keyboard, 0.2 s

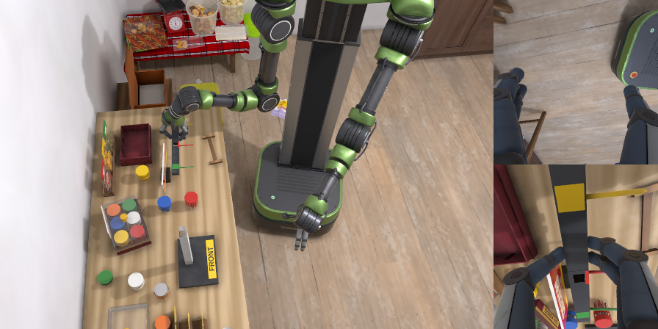R -258 1453 1115, -3 100 1, 100 3 9, 23, tips 0 -20 144, 12 20 146, -12 21 147. L 251 1574 755, 0 100 0, 13 0 99, 126, tips 0 75 145, 12 -74 147, -12 -74 147. Base. Camera 1561, 2 83 56, 100 -3 0

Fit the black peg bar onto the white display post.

R> d3 r29 s37 q1 l1 x14
